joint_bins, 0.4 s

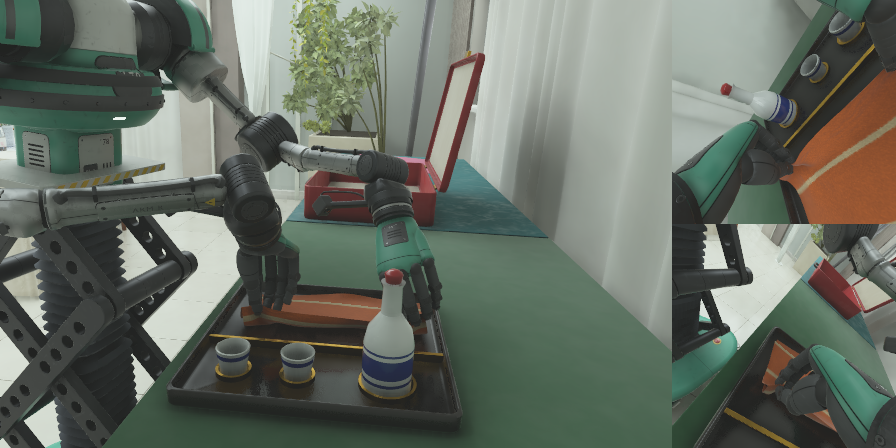R joints 35 41 -48 101 82 -75 -63, 390 -94 44, 0 -1 -100, -21 98 -1, 0, tips 15 43 123, 21 55 126, 4 53 125, -13 49 122, -27 50 109. L joints 50 3 -45 59 48 -55 -54, 602 -54 46, 31 7 -95, -20 98 1, 0, tips 14 -42 125, 22 -52 126, 4 -50 126, -12 -47 122, -27 -49 110. Torso joints 291. Base. Camera 682 -667 351, -28 92 -27, 95 31 4

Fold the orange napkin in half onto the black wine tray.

126 130 129 125 130 129 122 0 128 128 128 128 128 128 128 128 128 128 128 128 128 128 128 130 123 127 120 127 132 127 0 128 128 128 128 128 128 128 128 128 128 128 128 128 128 128 128 128 128 128
